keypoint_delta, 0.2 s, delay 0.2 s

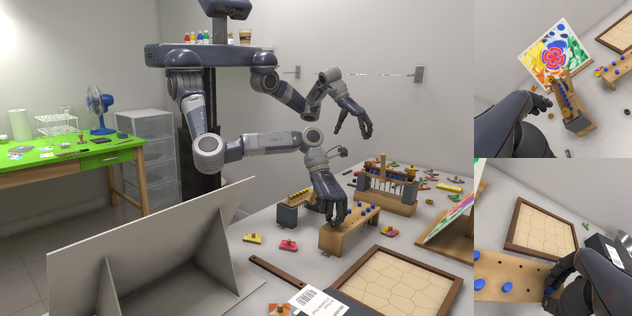R 267 427 785, 0 100 -1, 34 -1 -94, 13, tips 15 33 124, 23 61 125, 6 61 125, -10 40 66, -21 39 60. L 430 260 1145, 0 100 0, -71 0 70, 96, tips 15 12 123, 21 -106 124, 4 -106 125, -13 -107 122, -28 -104 102. Base. Camera 509, 0 29 96, 100 1 0

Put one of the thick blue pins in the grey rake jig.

R500500500503499491497500509t500506500i500495500m500493500r500500500l500500499 L500500500 B500500500
